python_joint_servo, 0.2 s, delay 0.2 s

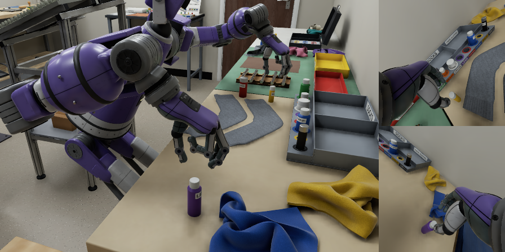R joints 140 113 -80 117 95 -77 1, 359 -475 134, 0 0 -100, 100 7 0, 41, tips 15 19 124, 23 75 125, 6 75 125, -10 40 66. L joints 105 65 -50 125 76 -82 32, 490 206 118, 0 1 -100, -92 39 0, 40, tips 15 -19 124, 24 -75 125, 7 -74 125, -10 -40 66. Torso joints 302. Base. Camera 473 -967 455, -23 86 -45, 97 26 0
right.servo_j([2.437, 1.976, -1.392, 2.050, 1.665, -1.348, 0.018])
right.gripper.move(0.041)
right.move_thumb(0.015, 0.019, 0.124)
right.move_index(0.023, 0.075, 0.125)
right.move_middle(0.006, 0.075, 0.125)
right.move_ring(-0.010, 0.040, 0.066)
left.servo_j([1.839, 1.141, -0.869, 2.177, 1.328, -1.437, 0.560])
left.gripper.move(0.040)
left.move_thumb(0.015, -0.019, 0.124)
left.move_index(0.024, -0.075, 0.125)
left.move_middle(0.007, -0.074, 0.125)
left.move_ring(-0.010, -0.040, 0.066)
torso.move(0.302)
base.move(0.000, 0.000, 0.000)

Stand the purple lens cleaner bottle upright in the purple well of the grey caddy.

right.servo_j([2.423, 2.040, -1.531, 2.073, 1.613, -1.210, -0.020])
left.servo_j([1.805, 1.143, -0.878, 2.185, 1.305, -1.401, 0.555])
torso.move(0.304)
